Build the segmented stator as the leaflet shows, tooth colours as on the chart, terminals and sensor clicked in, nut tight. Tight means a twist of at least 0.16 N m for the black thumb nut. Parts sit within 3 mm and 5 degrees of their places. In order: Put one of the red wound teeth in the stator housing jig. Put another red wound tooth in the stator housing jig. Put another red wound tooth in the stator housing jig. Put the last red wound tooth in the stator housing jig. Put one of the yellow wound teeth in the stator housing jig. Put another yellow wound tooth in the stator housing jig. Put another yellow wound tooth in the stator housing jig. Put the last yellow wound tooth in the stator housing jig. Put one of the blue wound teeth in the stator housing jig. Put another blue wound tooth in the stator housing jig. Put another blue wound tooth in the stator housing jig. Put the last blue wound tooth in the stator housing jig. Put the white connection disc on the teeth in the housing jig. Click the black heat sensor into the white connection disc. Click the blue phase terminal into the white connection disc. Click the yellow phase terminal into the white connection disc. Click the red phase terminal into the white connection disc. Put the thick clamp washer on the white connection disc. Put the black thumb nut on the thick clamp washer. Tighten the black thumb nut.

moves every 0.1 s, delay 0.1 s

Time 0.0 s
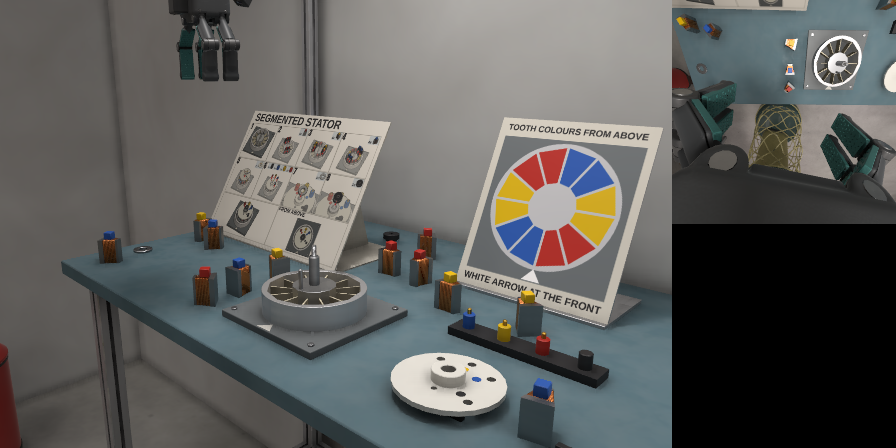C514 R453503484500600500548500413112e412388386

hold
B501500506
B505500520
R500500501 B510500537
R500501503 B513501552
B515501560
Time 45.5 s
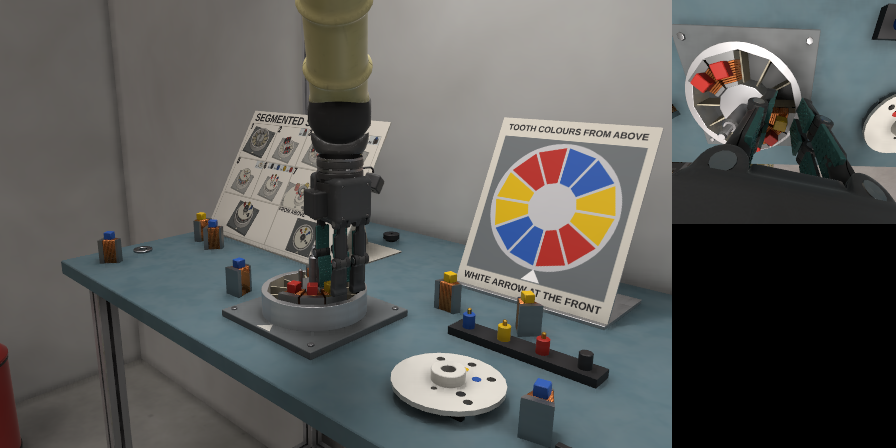C514 R504568451500600500550500414030e491422370

R512476500500501500500e498497483
R525478498499503500500e503503481
R543482496500507500500
R556487495500511500500
R563490494500513500500e511515492
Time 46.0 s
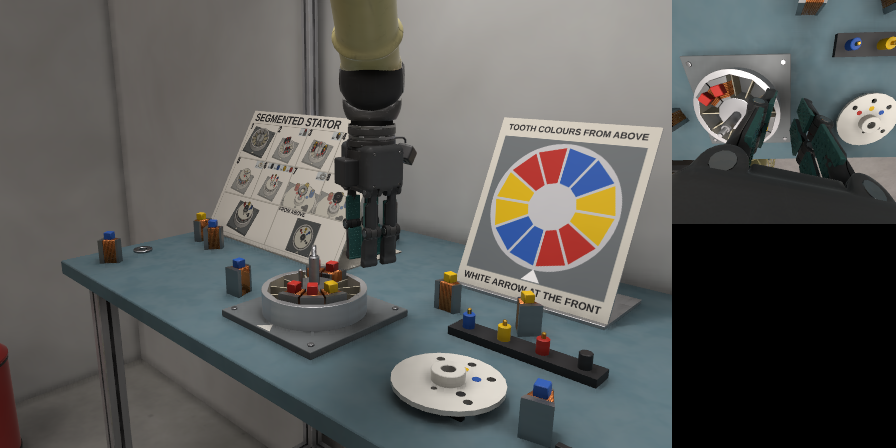C514 R521558450500600500541500409030e493423361

R564493495500514500500e513517496
R565497494500515500500e513519502
R564501494500515499500e513520507
R561504495500514499500e514521509
R556506495500512499500e514522511
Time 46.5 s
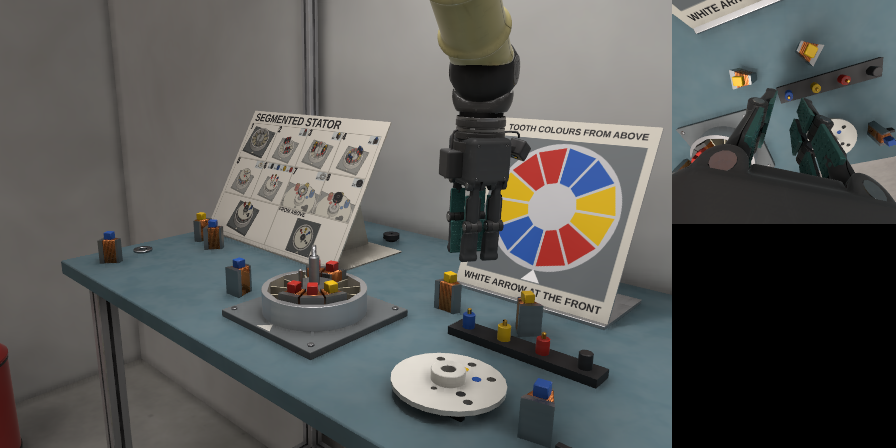C514 R555556448499600500516500401030e500434362

R546510496500509499500e513522512
R536514497500505498500e511520511
R522514499500502498500e508515508
R509513500e506511506
R502509500
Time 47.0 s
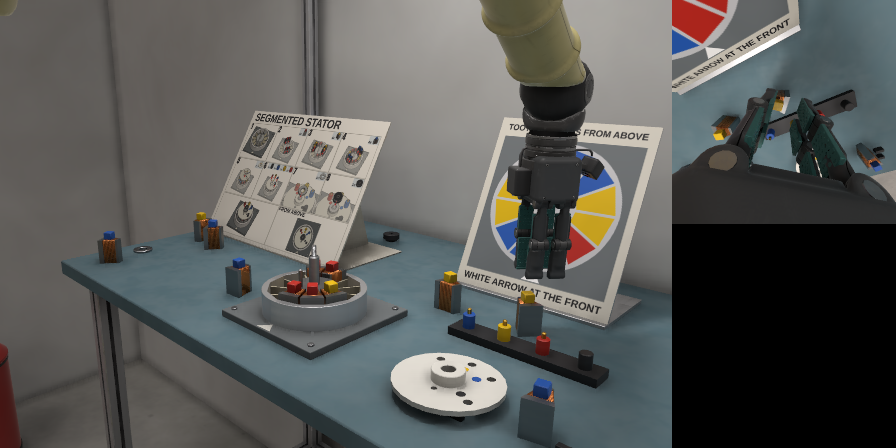C514 R572563446499600500507500400030e506444367

hold
hold
hold
hold
R501506504
R502512507
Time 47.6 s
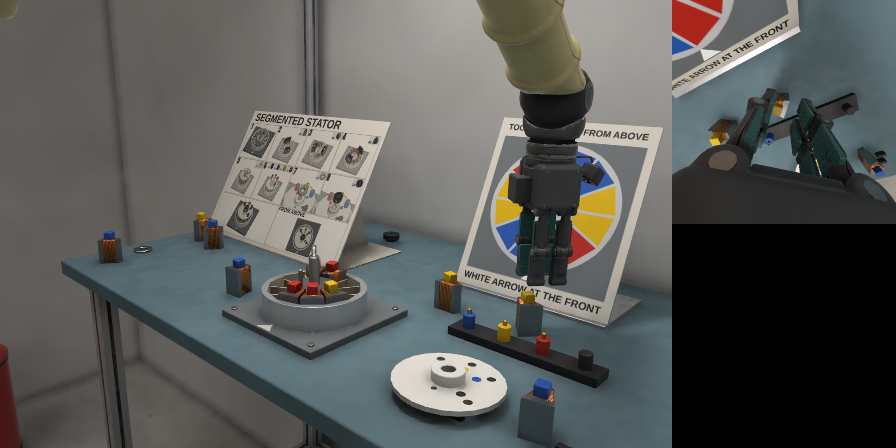C514 R572564446500600500507500400030e506445368

R501516506
R500515503
R500512501500499500500
R499508501
R499504501
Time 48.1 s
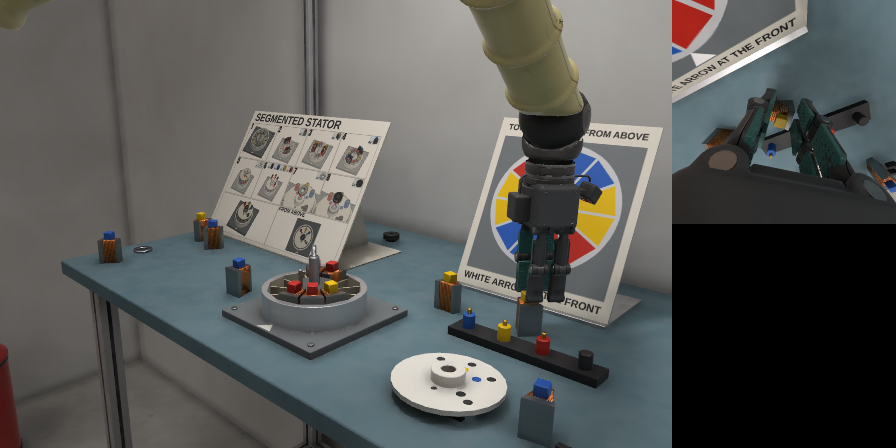C514 R573572448500600500508500400030e508449371

hold
hold
hold
R500499500500500500470
hold
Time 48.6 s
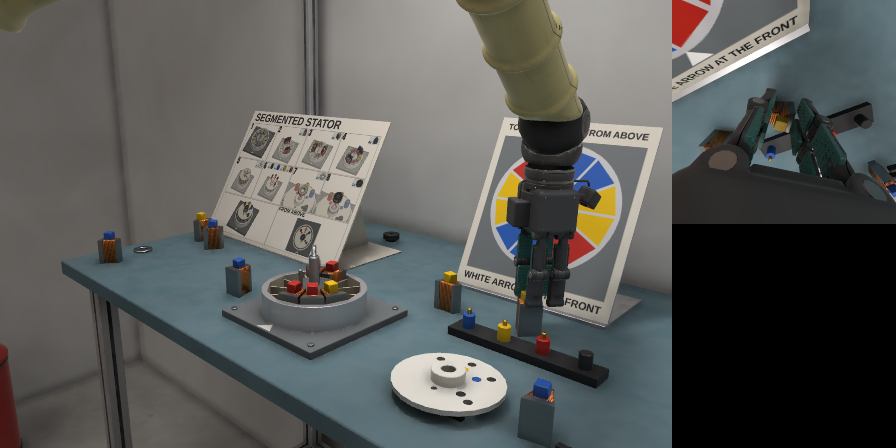C514 R573573448500600500508500400030e508449371

hold
hold
R499498501
R497489501
R493478501500499500500e495488492
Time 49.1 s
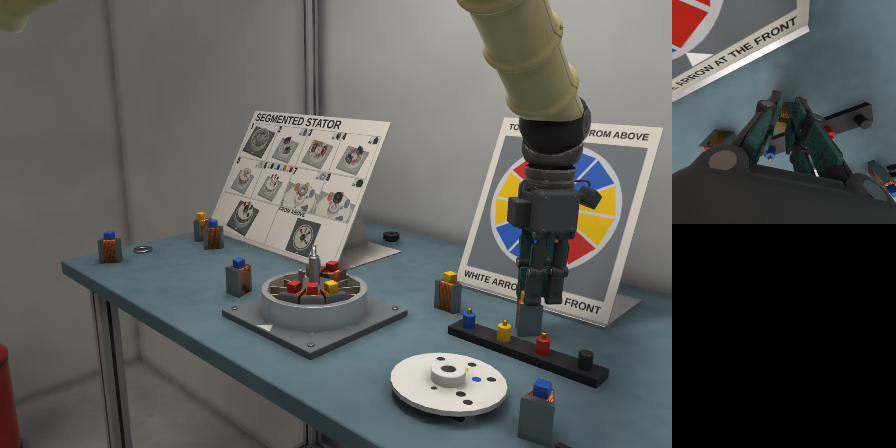C514 R573573448500600500508500400015e507448371

R480468503500494500500e491480487
R466464506500487500500e487474485
R453466509500479500500e485472483
R444471510499473500500e486475482
R439477510499470501500
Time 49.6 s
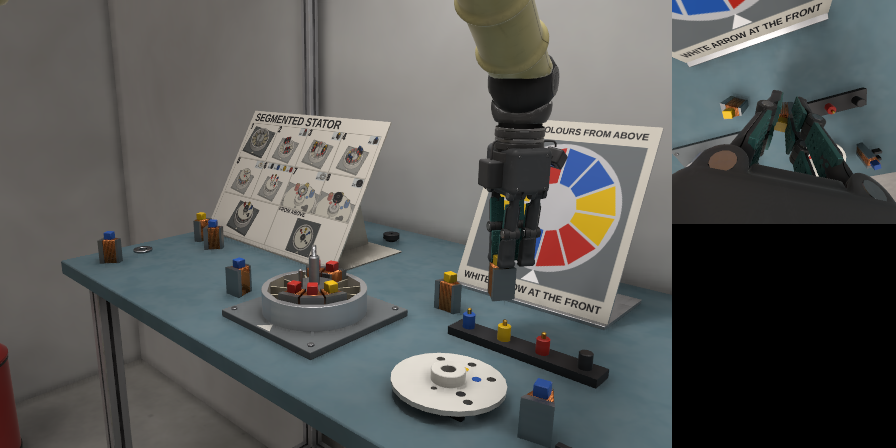C514 R557557451501600500531500405015e501435363

R438481510500469501500
R437486510500469501500e490486488
R436490510499471501500e492489491
R440495509499474501500e494492496
R447499508500479501500e495493500
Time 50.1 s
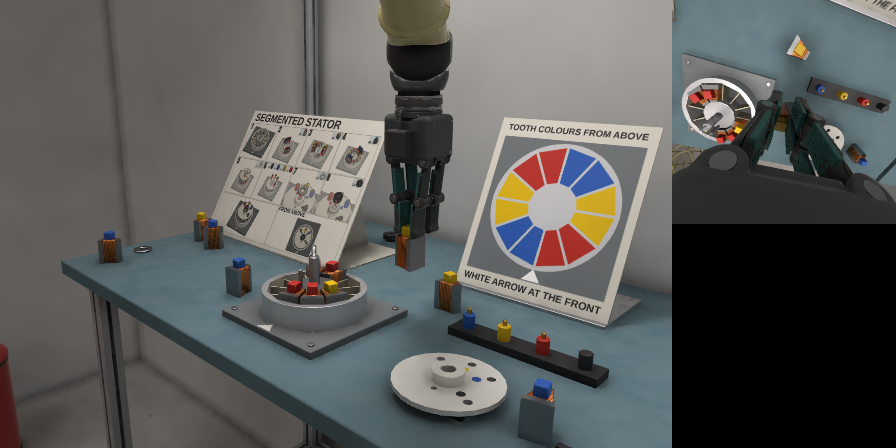C514 R523549456501600500577499436015e495427357

R458506506500487501500e498496504
R469511504500493501500e499498508
R483514502e501502508
R494513501e503504506
R498508500
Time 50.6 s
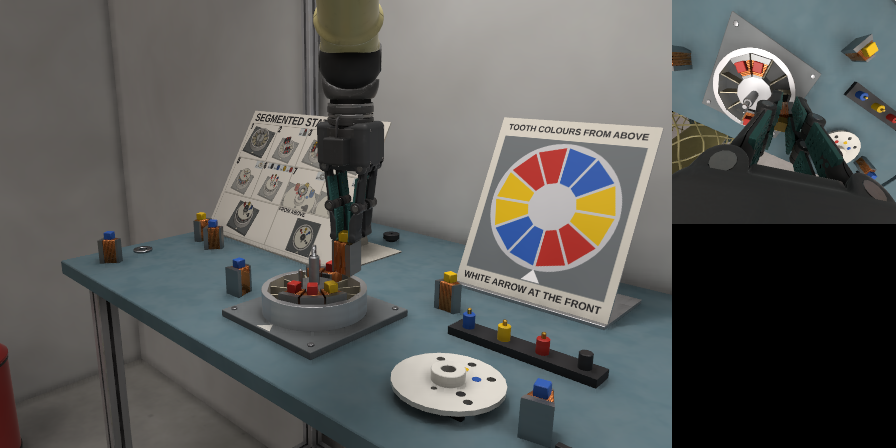C514 R507554458500600500587500450015e495426361

R499503500
hold
hold
hold
hold
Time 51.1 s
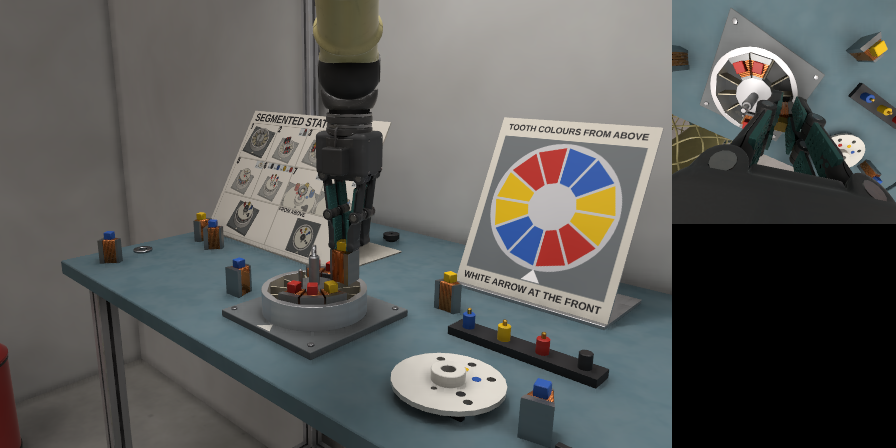C514 R507556458500600500587500450015e495426361

R500504500
R499510500
R499513501
R500513500
R500513500
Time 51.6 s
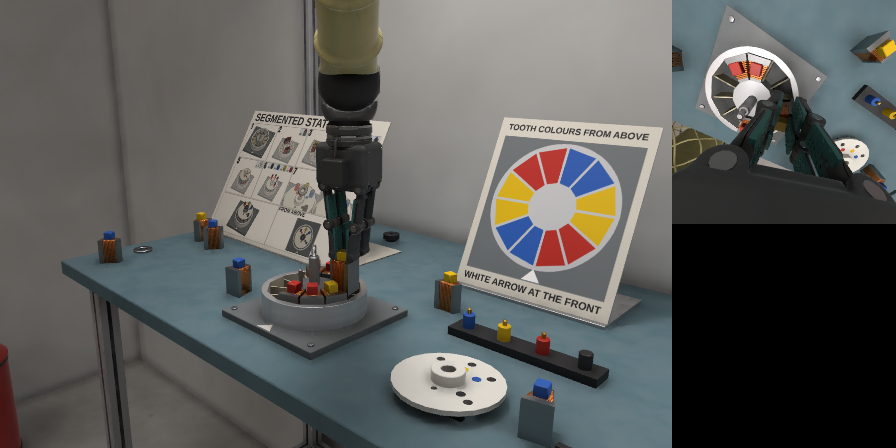C514 R507562458500600500587500450015e496428364

R499513500e505508504
R499513500
R499513500
R499510500
R499506500
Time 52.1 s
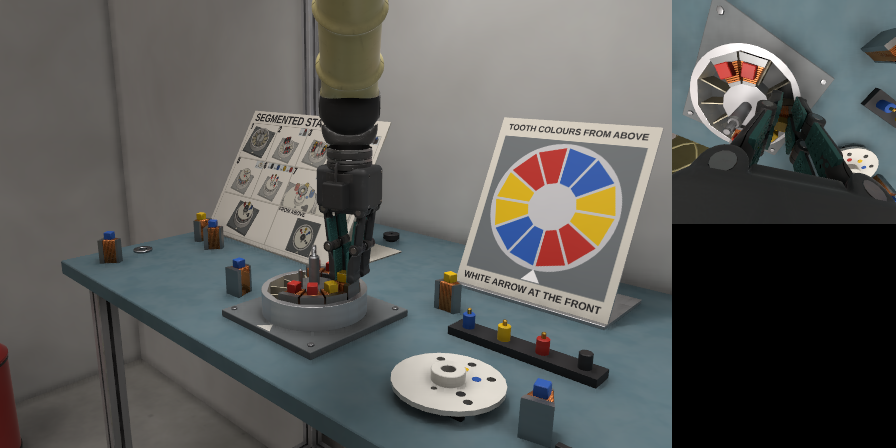C514 R507569458500600500587500450015e498431367

R499503500
hold
hold
hold
R499499500500500500515
hold
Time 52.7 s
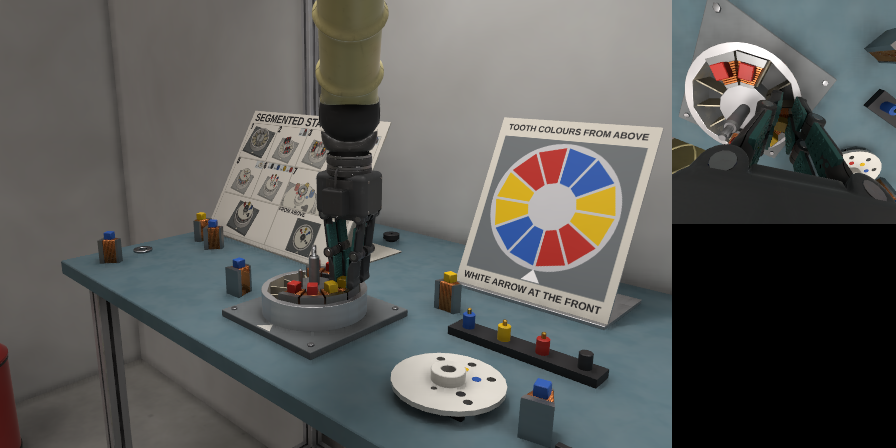C514 R507570458500600500587500450015e498432368

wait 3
R500500500
hold
hold
R500491500
R502482501
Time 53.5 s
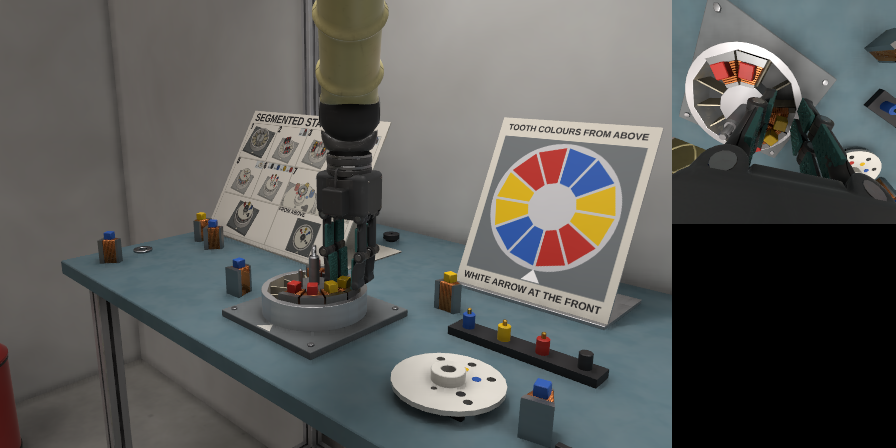C514 R507569457500600500587500450031e498431367

R512479504501502499500
R525482508502506498500e500500492
R542486512505515496500e501501496
R555489514508524494500e498497503
R559491515509527492500e496494513
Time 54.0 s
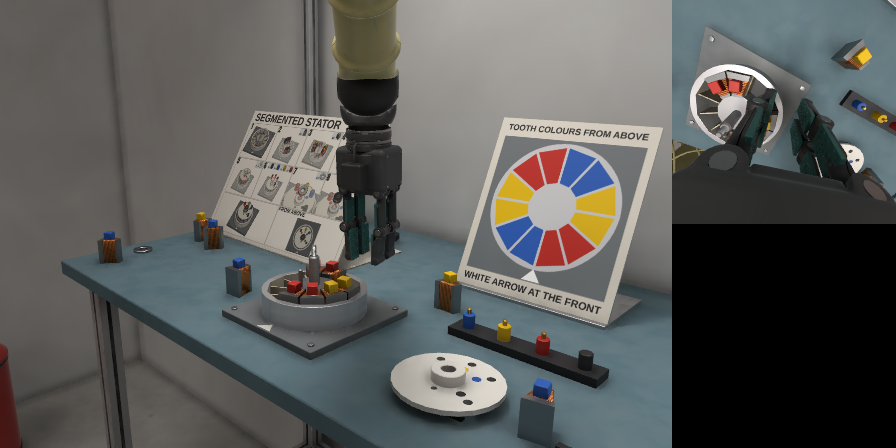C514 R521560462505600505578500437031e497429365

R555495514508526491500e495494521
R546500513506521492500e496497524
R538504511503514494500e499502523
R525508507502507496500e501505518
R513510504501503497500e503506511
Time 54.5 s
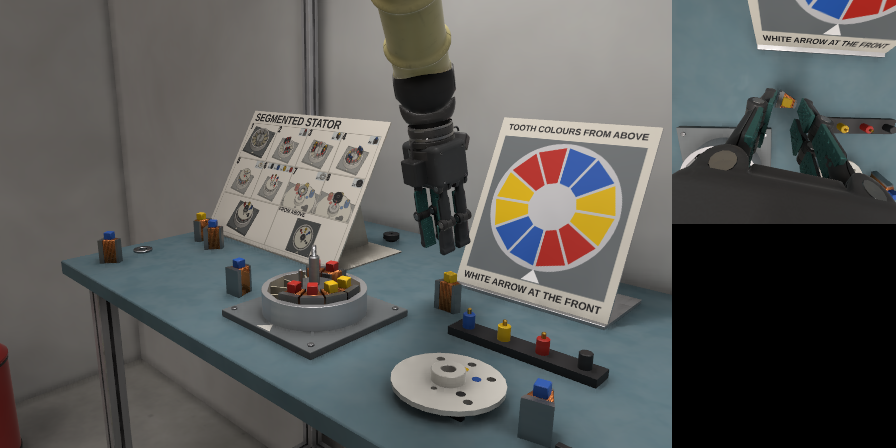C514 R546559469520597511549500413031e496430375

R505507502e502504506
R501502501e500501503
R499501500500500500500e499500501
hold
hold
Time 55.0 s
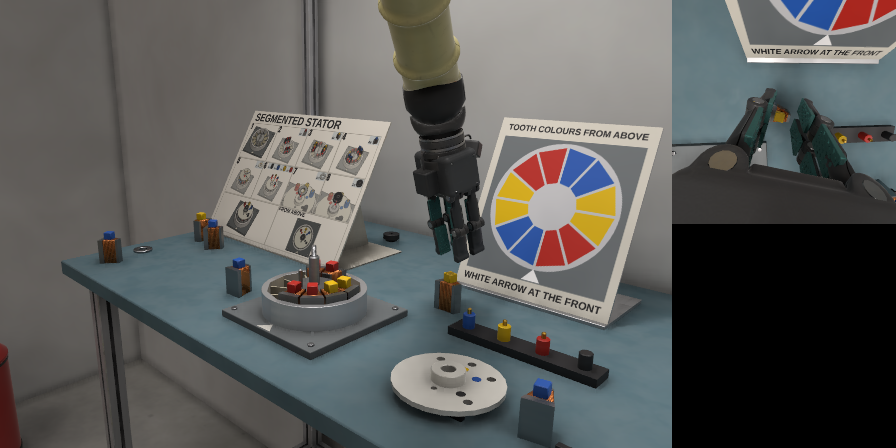C514 R548562470521597512548500412031e497431377

hold
R498506500500499500500
R498513500500498500500
R499516501
R500515501500499500500
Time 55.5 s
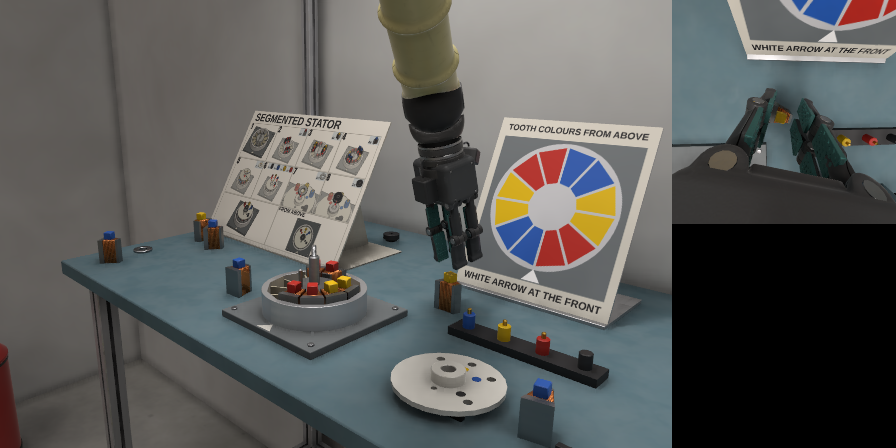C514 R548567470521597512549500413031e498433379

R500511500
R499508500
R499504500
hold
hold
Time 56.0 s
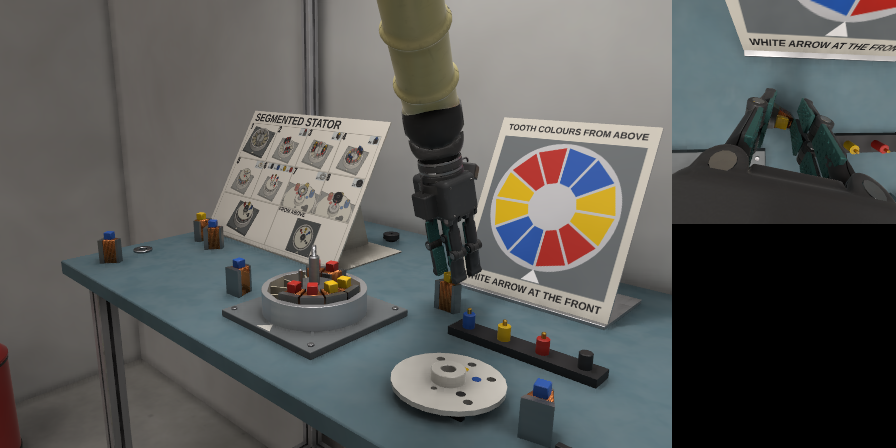C514 R548571470521597512550500413031e499435381

R500499499500500500469
hold
hold
R499500501
R499498501
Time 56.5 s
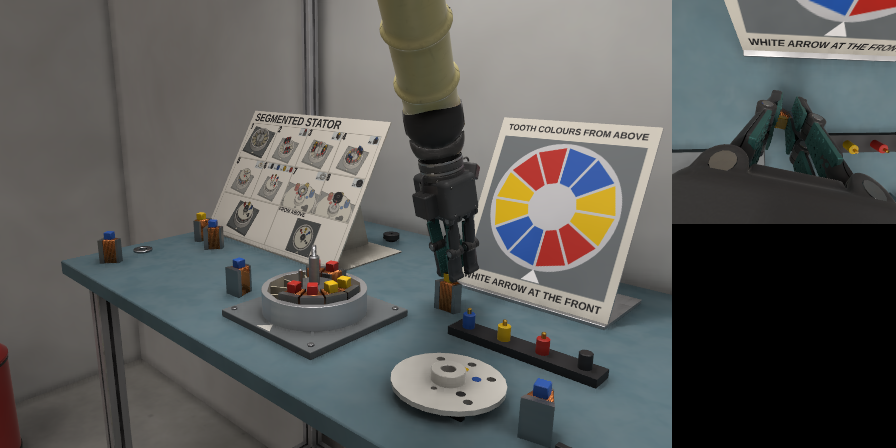C514 R548571470521597512550500413016e499435380

R498489502e499496495
R494478504500499500500e496491492
R481469511500496500500e490484494
R467465518500493500500e486479497
R454466521500489499500e485478498
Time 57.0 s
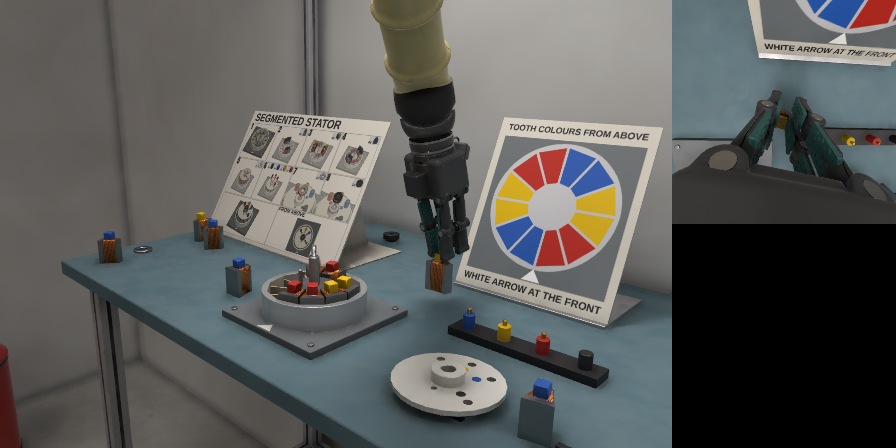C514 R540559474520597513555500416015e495428378

R446471520500485500500
R440477514500484500500
R438481508500484501500e485481493
R436486500500484501500e488484488
R437490493500484501500e489485486
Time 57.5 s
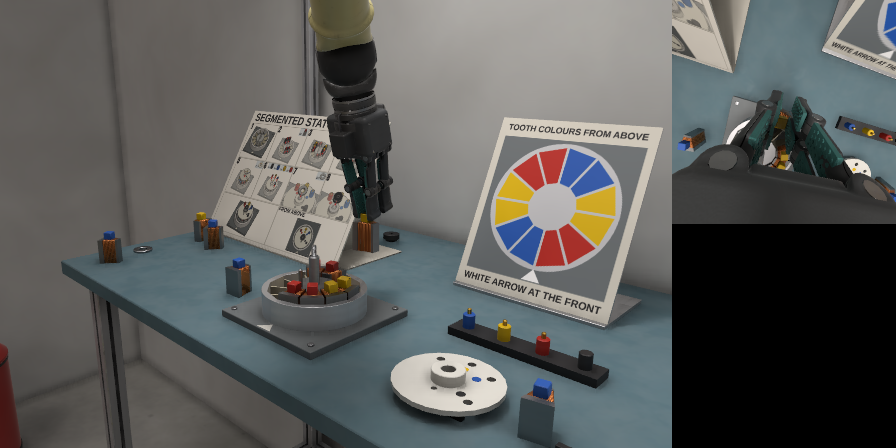C514 R509548479516597519576500435015e486417375

R443495486500485501500e488486487
R450500483499488501500e490489489
R461506483499493501500e492492494
R473511486500496501500e494494500
R485514491e497498506
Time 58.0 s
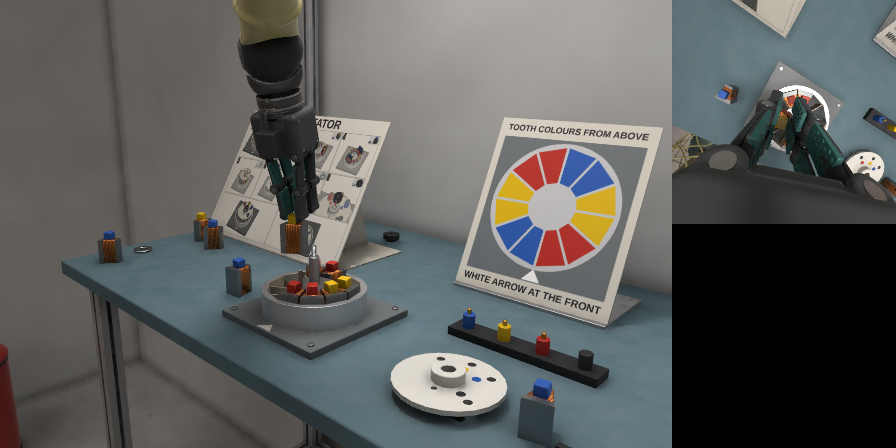C514 R485549471512597521587500450015e480410372

R494513496e500502509
R499509499e502503507
R500503500e501502503
Re500501501
hold
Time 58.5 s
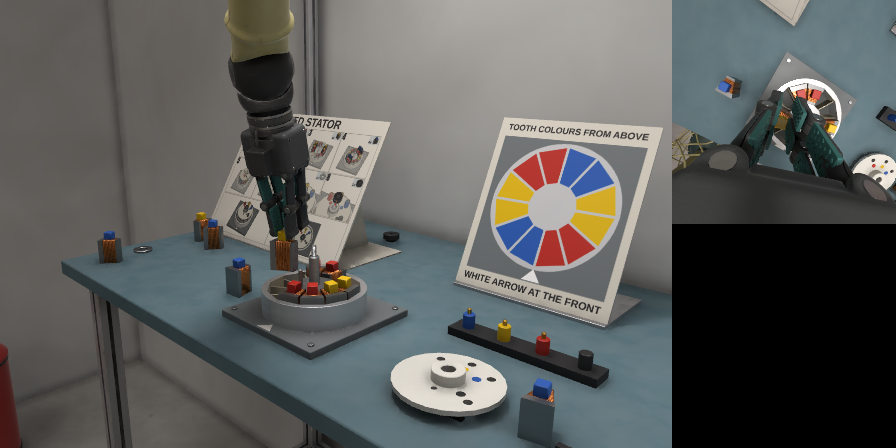C514 R484554470512597521587500450015e480410374

hold
hold
R500505499e501502504
R500510499e501503508
R500513499e501504511
R500513500e501504512
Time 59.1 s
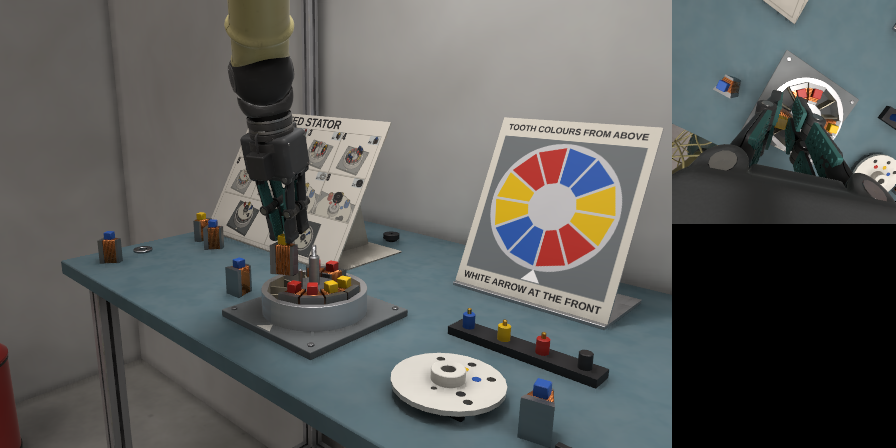C514 R484557469512597521587500450015e480411377

R499513500e501504513
R499513500e501504513
R499513500e500504513
R500513499e500504513
R500510499e500503511
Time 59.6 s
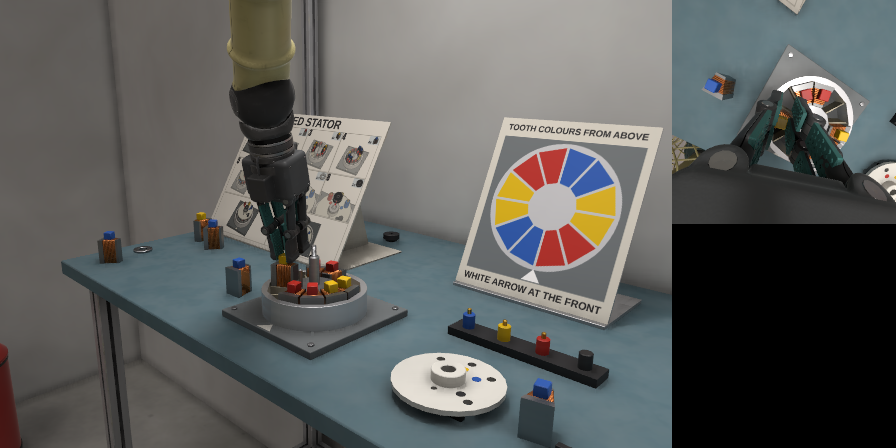C514 R484565469512597521587500450015e481413385

R499507500e500502508
R499503500e500502504
Re500501501
hold
hold
R500500500500500500515
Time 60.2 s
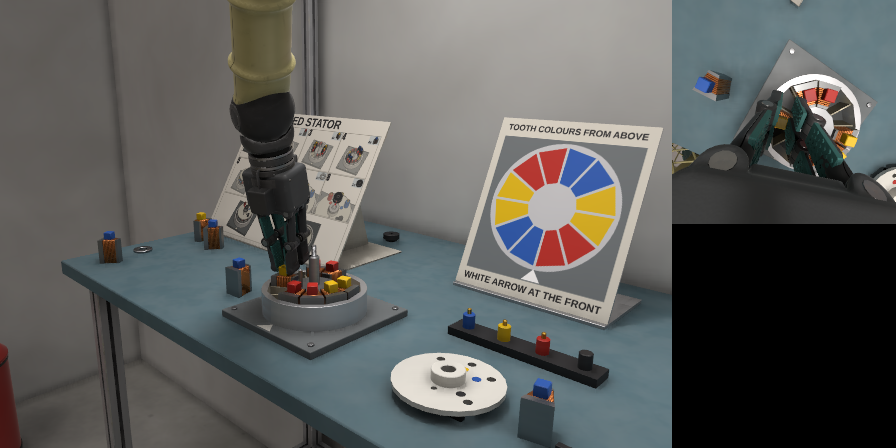C514 R484568469512597521587500450015e481414387

R500500500500500500508
hold
hold
R499500500
hold
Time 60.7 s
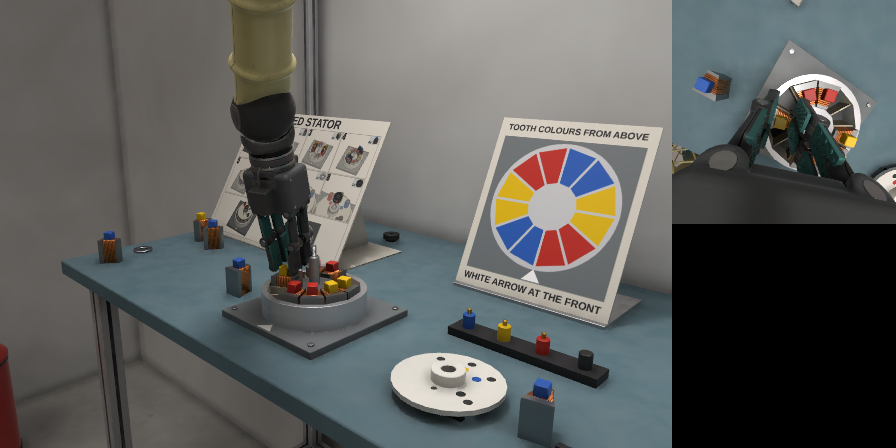C514 R484568469512597521587500450024e481414387

hold
hold
R500491500
R498482503e499496485
R493479513499499500500e502500489
R487482525498496501500e505505500
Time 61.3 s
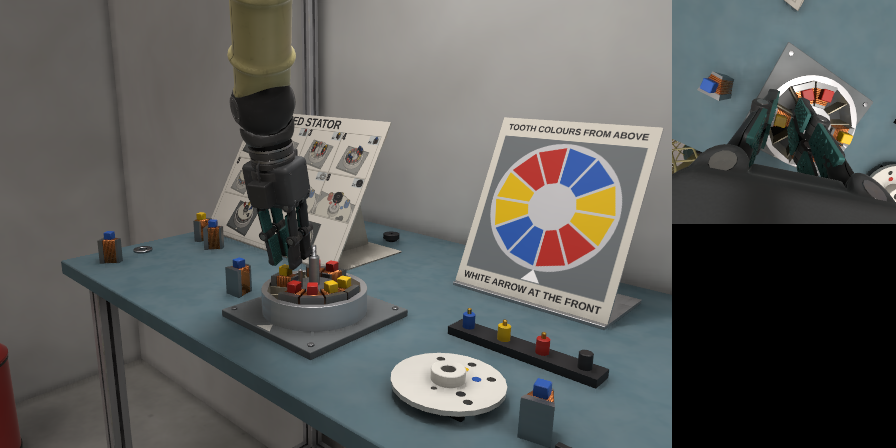C514 R483563470512597521587500451024e481413383

R479486540499489501500e506510513
R471488551500481501500e508514521
R466490555503473500500e512520522
R466492556506468499500e515525521
R466494556507466499500e519531521
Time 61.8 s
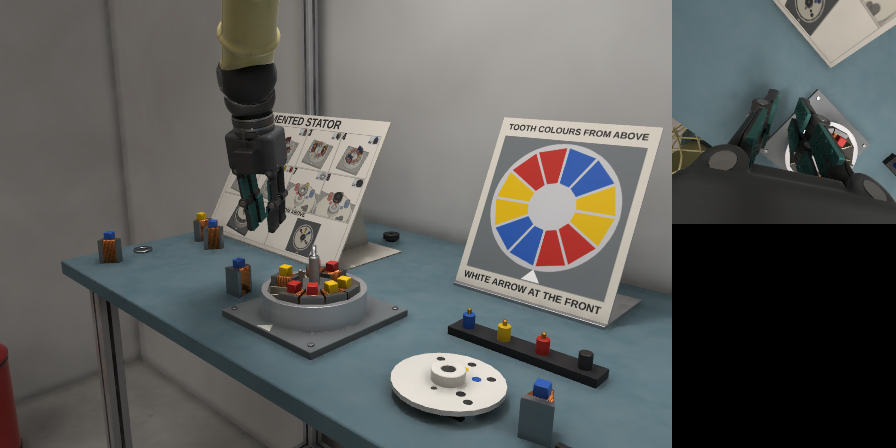C514 R469556494504597524598501482024e486422393

R466496556506466500500e521537523
R466497556506466501500e522543525
R467498555506465501500e521549528
R467500555506465502500e518553533
R467502555505466502500e513556538
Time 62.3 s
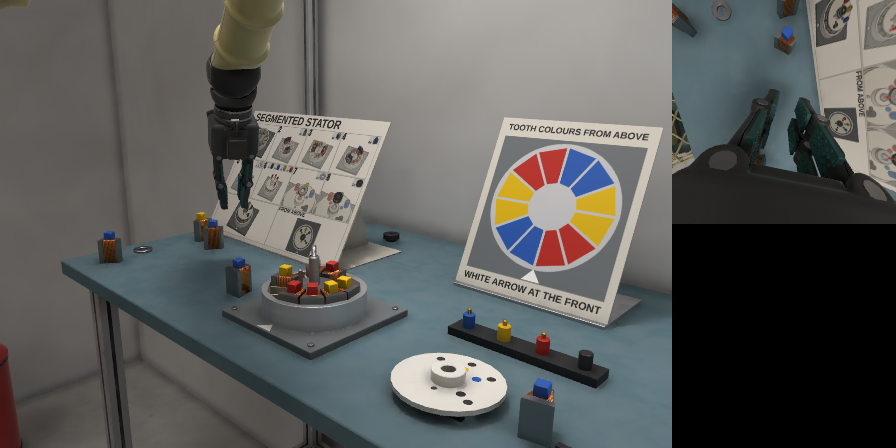C514 R450554524485594530590500545024e495445409

R467503555504466503500
R468504554504466503500
R470506551503471503500e490550549
R472508547502477503500e484543547
R476511540502485502500e481531540
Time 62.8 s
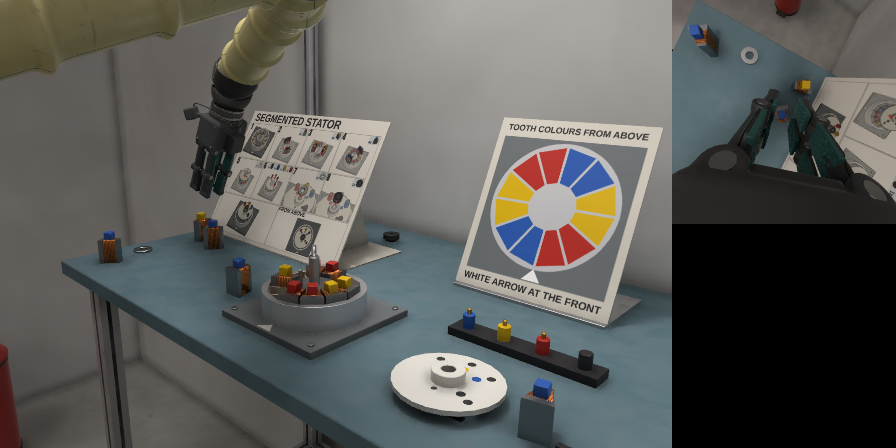C514 R433556552464591519549501587024e492472435

R482512532502492500500e482521531
R489512520
R494512511501500500500
R498509504
hold
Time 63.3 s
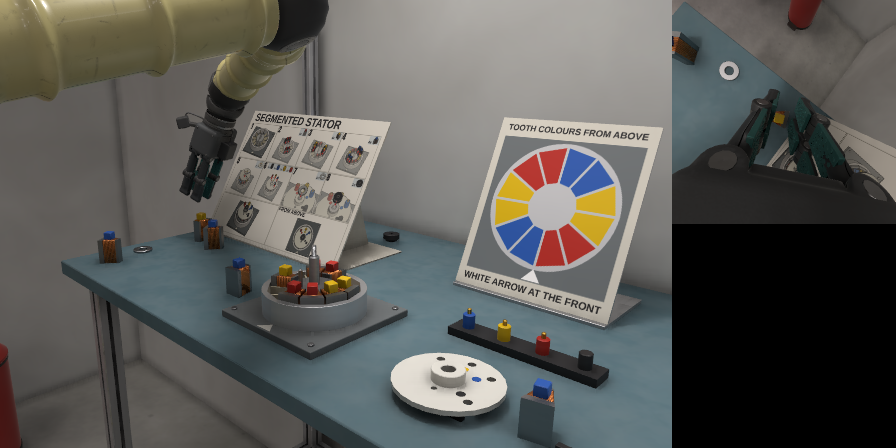C514 R426562565461591516539501592024e486479445

R500501499
R500500499
R500500500
hold
hold
hold
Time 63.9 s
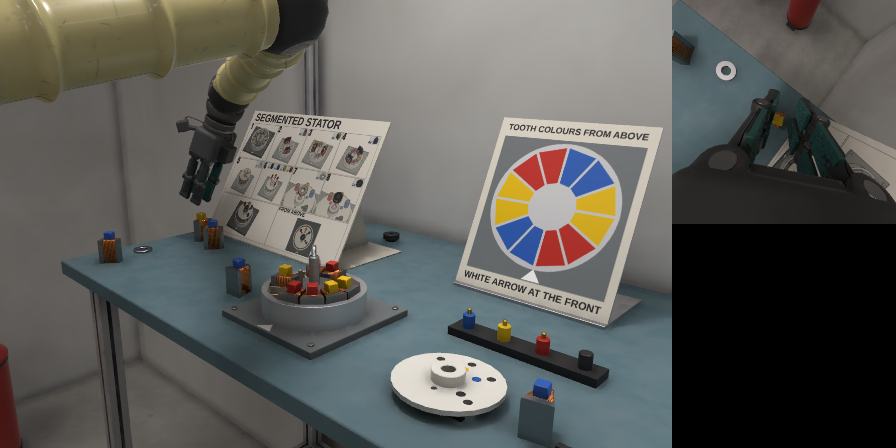C514 R426562565461591517540500592024e486479445

R499506500500500500506
R498512500
R498516500
R499515500
R500512500
